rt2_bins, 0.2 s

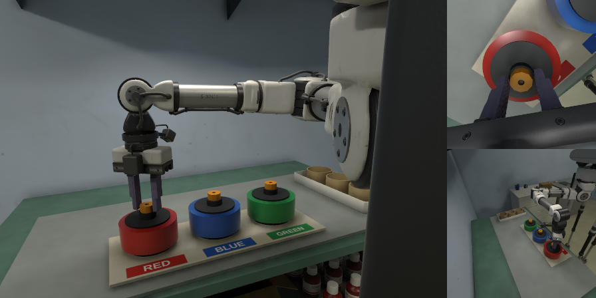R 658 163 913, 1 0 -100, -67 -74 -1, 36. Base. Camera 87 255 1140, 88 -42 -21, -44 -90 -4

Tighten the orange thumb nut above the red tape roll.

0 128 128 128 128 128 138 255 128 128 128
